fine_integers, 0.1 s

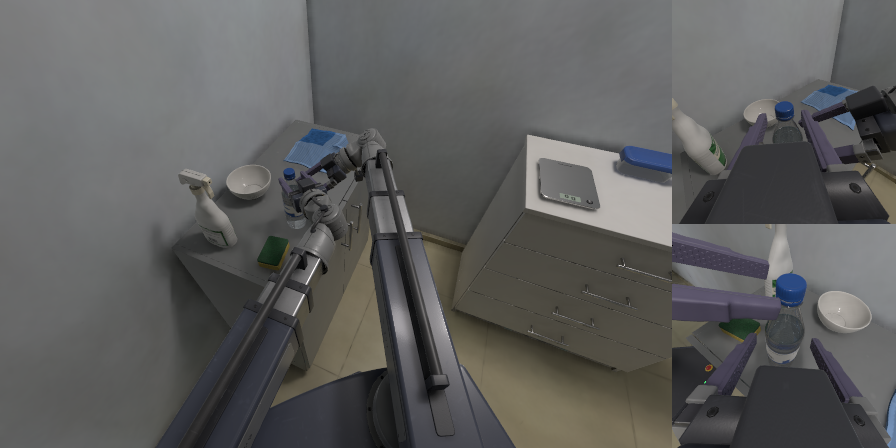R 651 -169 141, 16 81 -56, 98 -19 0, 80. L 626 -141 214, 96 9 -26, 9 -100 0, 50. Camera 32 -29 733, 60 -24 -77, -37 -93 0
65082,-16857,14063,-18156,-14967,-9592,8000,62586,-14139,21373,-24462,-1029,-18772,5000

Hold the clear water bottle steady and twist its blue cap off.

65568,-14858,14151,-18165,-14957,-9607,8000,64726,-13970,21468,-24445,-1021,-18807,5000
